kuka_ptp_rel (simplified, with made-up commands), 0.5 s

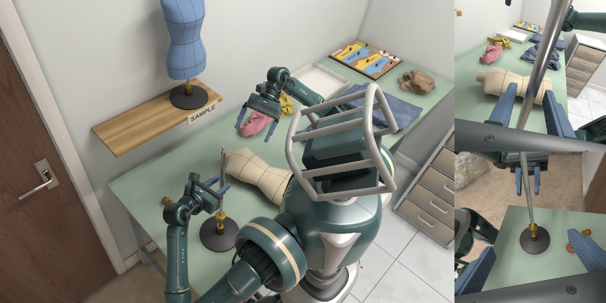R joints 67 41 -39 106 -62 91 -44, 392 -88 408, -20 74 -64, 94 33 8, 100. L joints 12 42 -5 134 -79 67 -34, 343 95 331, 15 -95 -29, -99 -15 0, 36. Torso joints 462. Base. Camera -131 559 1201, 48 -48 -74, -68 -73 4

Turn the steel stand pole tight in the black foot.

R: PTP_REL {A1 0.07, A2 -0.02, A3 0.02, A4 -0.03, A5 0.04, A6 0.04, A7 0.05}
L: PTP_REL {A1 41.91, A2 -1.76, A3 -15.00, A4 -4.84, A5 1.09, A6 23.68, A7 28.77}
